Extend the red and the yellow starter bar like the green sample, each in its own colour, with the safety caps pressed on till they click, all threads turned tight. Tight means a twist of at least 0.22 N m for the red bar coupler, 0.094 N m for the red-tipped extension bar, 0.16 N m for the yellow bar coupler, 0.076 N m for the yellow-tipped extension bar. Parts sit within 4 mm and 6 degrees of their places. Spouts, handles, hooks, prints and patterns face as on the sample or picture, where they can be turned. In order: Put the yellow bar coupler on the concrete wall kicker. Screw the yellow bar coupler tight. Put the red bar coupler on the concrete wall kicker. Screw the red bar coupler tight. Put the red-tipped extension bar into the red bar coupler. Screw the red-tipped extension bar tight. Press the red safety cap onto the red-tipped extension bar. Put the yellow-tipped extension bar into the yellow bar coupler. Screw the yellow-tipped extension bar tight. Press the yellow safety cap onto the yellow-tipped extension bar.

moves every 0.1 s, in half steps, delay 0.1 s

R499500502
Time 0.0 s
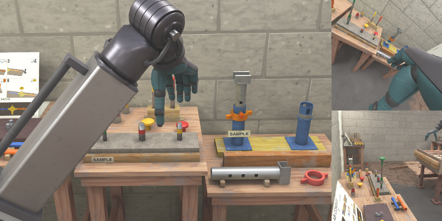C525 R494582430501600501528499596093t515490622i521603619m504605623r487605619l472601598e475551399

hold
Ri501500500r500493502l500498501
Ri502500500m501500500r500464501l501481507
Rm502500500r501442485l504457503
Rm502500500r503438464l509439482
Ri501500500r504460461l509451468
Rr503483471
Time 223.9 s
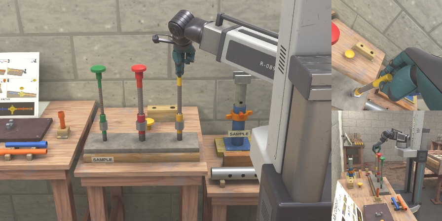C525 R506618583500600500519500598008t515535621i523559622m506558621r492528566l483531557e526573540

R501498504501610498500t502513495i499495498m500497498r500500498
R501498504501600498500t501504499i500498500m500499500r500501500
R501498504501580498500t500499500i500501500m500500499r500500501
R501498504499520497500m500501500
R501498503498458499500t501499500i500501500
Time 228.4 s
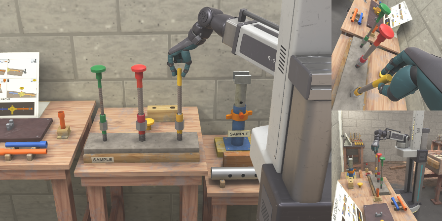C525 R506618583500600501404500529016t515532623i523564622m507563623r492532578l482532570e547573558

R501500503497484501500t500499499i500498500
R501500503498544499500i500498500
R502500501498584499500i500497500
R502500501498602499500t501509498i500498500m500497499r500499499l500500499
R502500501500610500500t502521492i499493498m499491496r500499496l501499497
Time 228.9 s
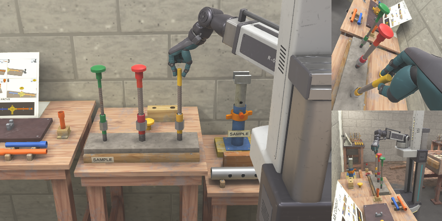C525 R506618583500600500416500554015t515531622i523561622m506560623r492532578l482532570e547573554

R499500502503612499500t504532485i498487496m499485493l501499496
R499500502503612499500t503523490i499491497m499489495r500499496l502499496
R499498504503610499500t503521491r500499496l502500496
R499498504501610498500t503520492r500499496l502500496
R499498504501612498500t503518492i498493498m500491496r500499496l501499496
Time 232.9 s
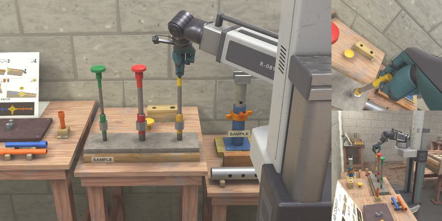C525 R506619583500600500529500596009t514535621i523559622m506558621r492528567l483530558e521573540

R499498504501610498500t502504499i500499500r500500498
R499498504501600498500t501502500i500499500r500500501
R501498504501578498500t500500499i500499500l500500501
R501498504500518500500t500500499i499500500
R503500503498456499500t500499499i500501500m500500499
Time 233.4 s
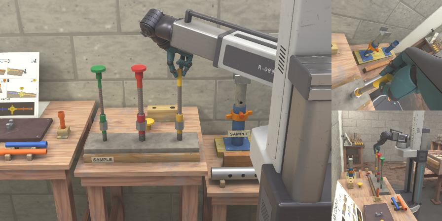C525 R506619583500600501585500553011t514534621i524560622m506560621r492528567l483530558e504573550

R504500501498416499500i500502500
R501500503500398500500t501497500i500504501m500503500
R501500503499392502500t501495501i500505501m500506501r500500503l500500503
R503500503499392502500m501508502r500500504l500501505
R504500501499390502500t500498501m501505501r499503506l500500505
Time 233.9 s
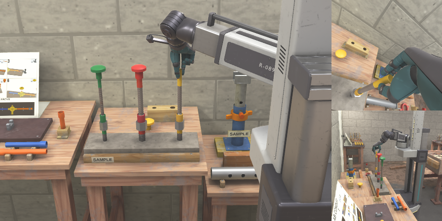C525 R506619583501600500518500598020t515530621i523564623m506564622r492528569l483530559e520573541

R504498501499390504500i500501500m500501501r499502506l500501508
R503498503499392504500m500498500
R501500503499392504500t500503500i500496499m500499500r500501505l499502507
R501500503499390504500t500506500i500494499m500497500
R503498503499392504500m500496500r500501501l500501503
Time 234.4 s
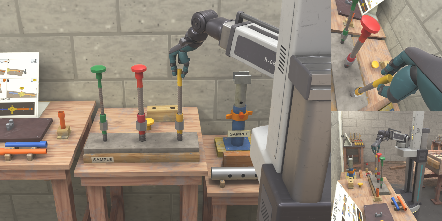C525 R506619583501600501428500569020t515530622i523563623m506567623r491531577l482532569e542574546

R503498503497402503500t500504500i500498500
R501498504497424503500t500500499m500496500
R501500504497484501500t500506498i500499500m500499500
R501500503497546501500t501516494i499494499m500495498r500499496l501500497
R502500501498586499500t502525489i498490497m499491495l502499496
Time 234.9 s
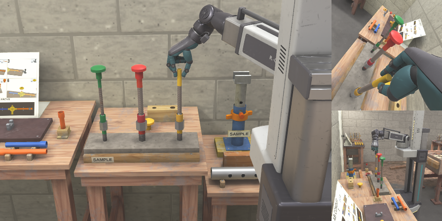C525 R506619583500600501403500524013t516533622i523560622m506562623r491531578l482532570e548573561

R500500500500602500500t503523490m499492496r500499496
R499498502502608501500t503520492i498490497m500494498r500499496l502499496
R499498504502610501500i499490497m500496499r500499496l501499496
R499498504501612498500t504521492i499489497m500495498r500499496l501499496
R499498504501612498500t505520492i499490497r500499496l501499496
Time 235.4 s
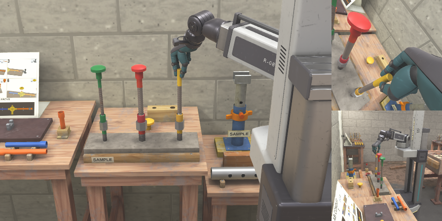C525 R506619583500600500461500592008t513535621i523559622m506558621r492530573l483530563e540574543

R499498504503612499500t505517493i498492497m500496498r500499496l501500497
R501498504503612499500t505513495i499495499m500498499r500499496l501500497
R501498504501612498500t505509497i499497499m500499500r500499496
R501498504501608498500t504506498i499498499m500499500l500500499
R499498504501598498500t501502500i499499500m500499500r500501500l500500501
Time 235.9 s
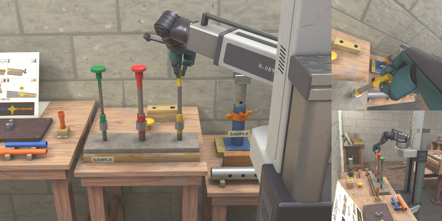C525 R506619583499600500556500583009t514535622i524559622m506560622r492528568l484530559e516573542

R501498504501578498500t499500500m500500499r500501502
R501498504499518497500t499500500i501500500
R501498503498456499500t500500499i500501500m500501500
R503498503498416499500t501499500m500501500
R503500503500400500500t501497500i500503500m500503500
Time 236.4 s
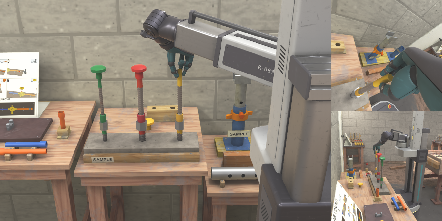C525 R506619583500600500563500578013t513533622i524560622m506561622r492529570l484530560e511573545

R501500503499392502500t501497500i500503500m500503500
R504500501499390502500t500497499i500501500m500502500
R504500501499392502500r500500502l500500503
R501500503499392502500t501498500i500502500m500501501r500501503
R501500503499390504500i500503500m500502501r499502505l499501507
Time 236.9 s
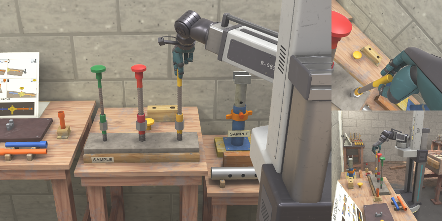C525 R506619583501600500479500598019t513529621i523562623m506564622r492529571l484530561e531574540

R503500503497390503500t502501501i500500501m500501501r499502506l499503509
R503500503497392503500t501505500i500497500m500497500
R501498503499394504500m500496500
R501498503499402504500t500505500i500497499m500496500
R502498505497418503500t501509497i499497499m500497499r500500498l500500501
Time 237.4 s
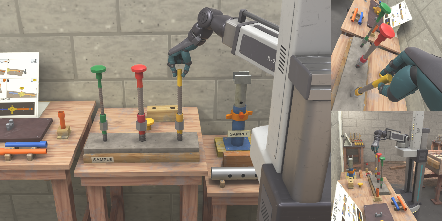C525 R506619583500600501407500537015t515532622i524561623m506562623r491531578l482532570e547574554

R502500505497450503500t502519492i499492498m500493496r500499496l501499497
Rt503528486i498487496m500489494l501499496
R499498502t502526487r500499496l502499496
Rt502526487i498486495m499491496r500499496l502499496
R499498502496506499500t502525488i498487496m499492497r500499496l501500496
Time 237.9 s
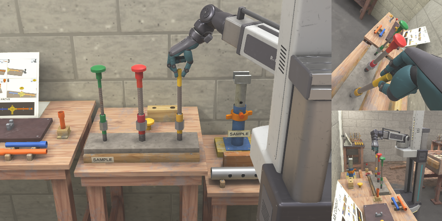C525 R506619583499600501400499508008t517535621i524558622m506557620r491530574l483531565e548574564

R499498502498532499500t501524489i498489496m499493497r500499496l501499496
R499500502498564499500t501522490i498490497m500495498r500499496l501499496
R499500502498590499500t501519492i498492497m500496498r500499496l500500497
R499500502500604500500t501516493i498493498m500497499r500499496
R499500502500610500500t502514494i498494498m500497499r500499496l500501499
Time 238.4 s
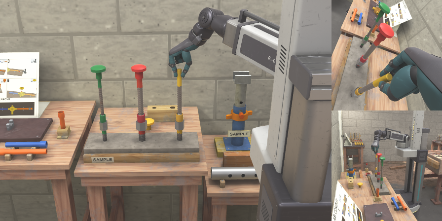C525 R506619583500600500416500554008t515535621i524558622m506558621r492529569l484530559e547574554

R499500504500612500500t502514495m500498499r500500496l500501498
R499500504501612498500t502513495m500497499r500500496
R499500504503612499500t502515494i499493498
R499500504503612499500t502517493i499492498m500496498r500500497
R501498504501612498500t503518493i499491498m500495498
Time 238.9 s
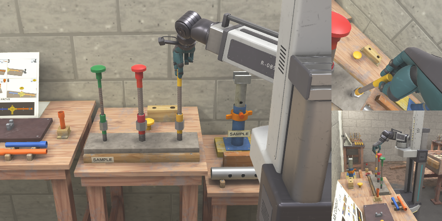C525 R506619583500600500500500600009t515535621i523559622m506558621r492528565l483531556e531574540

R501498504501612498500t503518492m500494497
R501498504501610498500t503515495i499493498m500495498
R499498502501600498500t501505498i499498499m500498499r500500499
R499498504501584498500t500499500i500501500m500501500r500500501
R501498503501552498500i500502500
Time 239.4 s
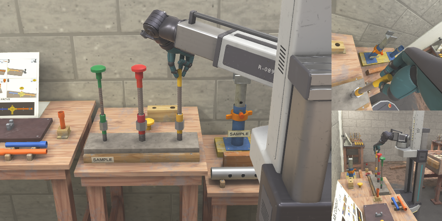C525 R506619583500600501580500560009t514535621i524559622m506559621r492528565l483531556e507573547

R501498503m500501500
Rt501499500i500501500r500500499
Rt501497500i500503500m500503500r500500499
hold
hold
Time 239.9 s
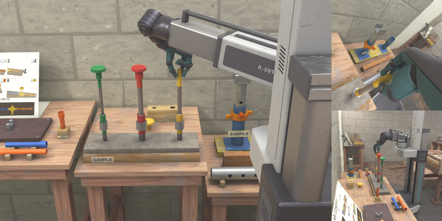C525 R506619583501600501588499547015t515532621i524562622m506562622r492528565l483531556e502573552

R503500503m500501500r500500503l500500502
R502500505t500499500i500502500m500502500l500499506
Ri500502501m500502501r499502509l499500510
R501500503t500499501i500502501l499500506
Rm501501501r500501505l500500506
Ri500501500r500501503l500500504
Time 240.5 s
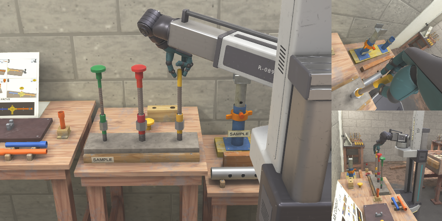C525 R506619583501600501588499547020t515530622i524565623m506565622r491530573l482531564e502573552

R503500503497486501500m500501500r500501503l500502505
R503500503497462501500l500502504
R504500501500438500500l500501502
R502500501500422500500l500500502
R502500501499414502500
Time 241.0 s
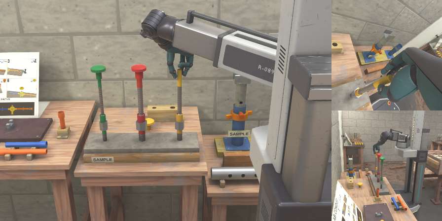C525 R506619583501600500569499572022t515529622i524566623m506566623r491531578l482532570e510573545

R504500501499412502500
R504500501501412503500t500505500i500496500m500497501
R501500503499412502500t500506499i500494499m500496500
R503500503499416502500t500506500m500495500
R503498503501426503500t500500499i500496500m500494500
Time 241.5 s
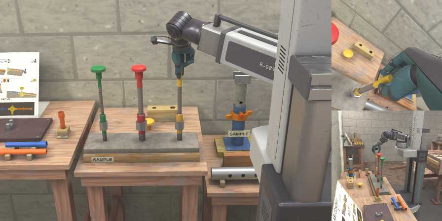C525 R506619583501600500504500600017t515532622i524563623m506564623r491531578l482532571e527574540

R503498503501450503500
R503500503499480502500t499500499m500495500
R501500503499504502500i500498500m500495500
R503500503499518502500t499501500i500495499m500499500
R504500501500522500500i500495499
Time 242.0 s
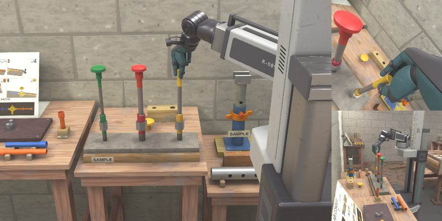C525 R506619583500600501470499595013t516531622i524559622m506557623r491531578l482532571e535574541

R502500501500522500500i500495499
R502500501500516500500t500508498i499498500m500494498l501501500
R501500503500508500500t502518494i498494498m500489495r500499496l501500497
Rt504527488i497489496m499484492l502499496
Rt503520492i498492497m499488494r500499496l502499496
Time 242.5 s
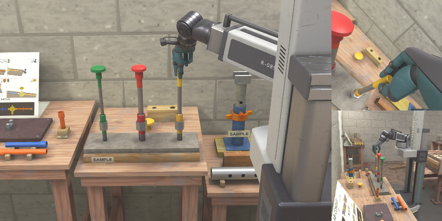C525 R506619583500600501485499599009t515532622i524555621m506557623r491531578l482532570e532574540

Rr500499496l502500496
R503498503500514500500t502519493r500499496l501499496
R503498503500538500500r500499496l501499496
R501498503500560500500r500499496l501499496
R501498503500574500500t501520492i498491497r500499496l501500497
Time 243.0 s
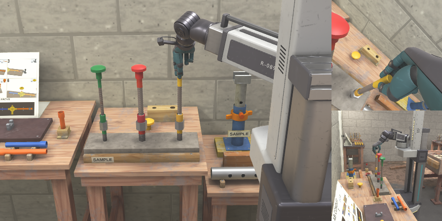C525 R506619583500600501497499600008t516533622i524555621m506556623r492529572l483530563e529574540

R501498503500580500500t502522491i497490497m499487494r500499496l501500497
R501498503501584498500t502525489i497489496m499485493r500499496
R500498500501580498500t502526488i497488496m499484492r500500496l500501498
R499498502500570500500r500500496
R499498502498556499500t503526488l500501499
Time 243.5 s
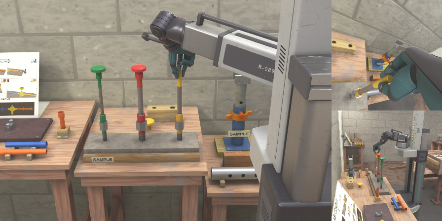C525 R506619583500600501563499578008t515533622i523555621m508557624r492528567l484530558e511574544

R499498502498544499500
R499498502500532500500
R499498502500522500500t505526488i497490496m496482490r500501498
R499498502498514499500
hold
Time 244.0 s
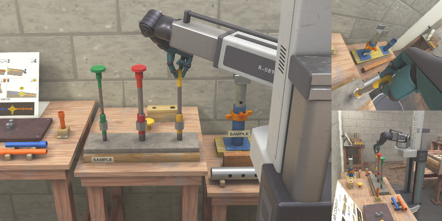C525 R506619584501600501588499548008t514533622i523554621m508557624r492529565l483531556e503574552

hold
R502500501500500500500
hold
hold
hold
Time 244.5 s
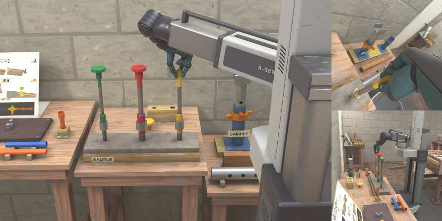C525 R507619583501600501589498546008t515533622i523554621m508557623r492529564l483531556e502574552

R502500501500500500500
hold
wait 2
Rt504525489
R499498502499500502500t502513496i499495499m498492497r500500499
Rt499500500i500501500m500501500r500500501
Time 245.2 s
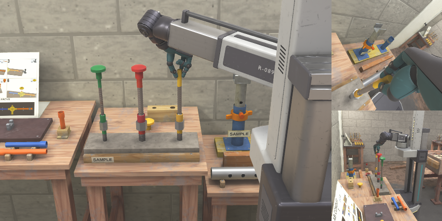C525 R507619583502600501589498546008t515533622i523554621m507557623r492529564l483531556e502574552

R497498501499502502500t500499500r499500500
Rr500500499
R501498503499502502500t500499500i499500500m500500499r500500499
R501498503499504502500t500498500i499500500m500500499
Rt500495500i499505501m500504499r500500501l500500501
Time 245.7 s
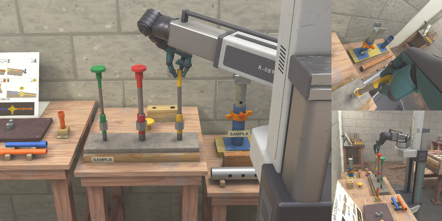C525 R506619583500600501590499544012t515532622i523557622m507561624r492529565l483531556e502573553

R502500501498498499500t500495500i500510501m500507499r499501507l500500506
R504500501498472499500t500498500i501511501m499507498r499501506l499500510
R503500503500442500500i501506500m499503499l499500506
R504500501499418502500t500501500i501501500m499500500r500501503l500500506
R504500501499404502500t500501500i500498500r500501503l501500505
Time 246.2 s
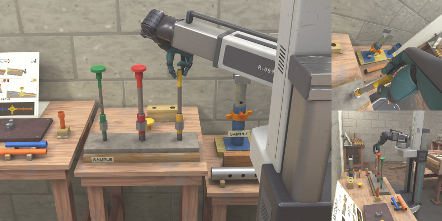C525 R506619583501600500575499566025t515528622i523568623m507568622r491530572l482531564e505573549

R504500501499400502500r500501503
R503500503500398500500i500499500m500499500r500501503
R501500503499398502500r500500502l500501502
R503500503501398503500r500500502
R504498501501398504500
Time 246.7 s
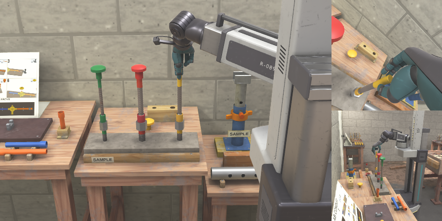C525 R506619583501600500493501600023t515529622i523566623m506566623r492531577l482531569e527574540

R504498501499398504500t500502500i500499500m500499500l500501502
R503500503499398504500t500505500i500495500m500496500
R502500505499400502500m500496500
R503498503499410502500t500505500i500495499m500496500
R501498503499426504500t500499500i500496499m500495500
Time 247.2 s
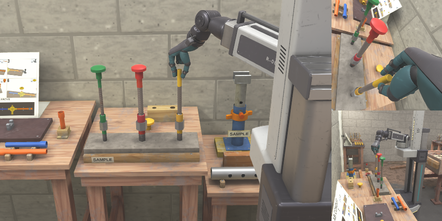C525 R506619583501600500417501556016t516532622i524562623m506563623r492531578l482532570e545574550

R501498504499458504500
R502500505499492502500i500499500m500495500
R503500503499512502500m500495500
R502500501500520500500m500495500
R501500503500522500500i500498500m499500500
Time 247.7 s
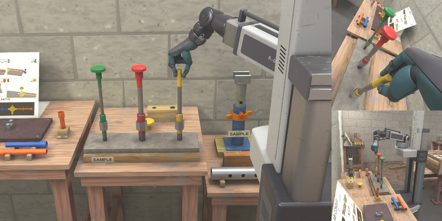C525 R506619583499600501408499539013t516530622i524559622m506556623r492531578l482532570e548574557

R501500503500520500500i500496499m500501500
R504500501500512500500i500496499
Rt500503500i500501500m500499500
Rt501511497i499497499m500495498r500500498l500500499
Rt501515495i499494498m500493496r500499496l501499496
R501500503500504500500t502518494i498491498m499491496l502499496
